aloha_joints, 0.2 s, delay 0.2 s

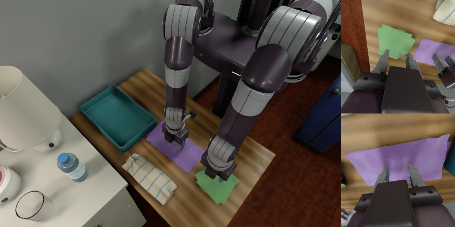R joints -29 64 12 95 -2 9 28, 396 -6 23, 0 -1 -100, 5 -100 1, 55. L joints 2 35 41 83 0 27 0, 424 202 107, -10 -1 -100, 4 -100 0, 49. Torso joints 812. Base. Camera 706 275 790, -43 -42 -80, -68 73 -2
[0.035, 0.605, 0.724, 1.442, 0.006, 0.465, 0.000, 0.52, -0.503, 1.121, 0.206, 1.657, -0.041, 0.165, 0.493, 0.59, 0.812, 0.000, 0.000, 0.000]

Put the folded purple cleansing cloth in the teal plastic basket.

[0.035, 0.605, 0.724, 1.442, 0.006, 0.465, 0.000, 0.52, -0.503, 1.138, 0.206, 1.642, -0.042, 0.162, 0.495, 0.59, 0.812, 0.000, 0.000, 0.000]
